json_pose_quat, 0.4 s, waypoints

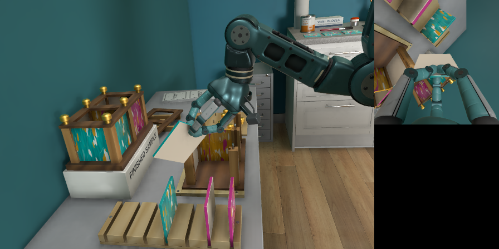R 239 372 220, 10 72 -68, 1 69 73, 2, tips 0 -7 151, 6 3 151, -12 7 153. Base. Camera -408 473 525, 91 -12 -40, -18 -98 -11
{"arm": {"position": [0.239, 0.372, 0.220], "rotation": [0.045, 0.027, 0.917, 0.395], "gripper": 0.002, "thumb": [0.000, -0.007, 0.151], "index": [0.006, 0.003, 0.151], "middle": [-0.012, 0.007, 0.153]}, "base": [0.000, 0.000, 0.000]}

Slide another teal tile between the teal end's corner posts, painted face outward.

{"arm": {"position": [0.253, 0.361, 0.227], "rotation": [0.057, -0.194, 0.911, 0.359], "gripper": 0.016, "thumb": [0.000, 0.012, 0.139], "index": [-0.017, -0.010, 0.133], "middle": [0.016, -0.009, 0.132]}}
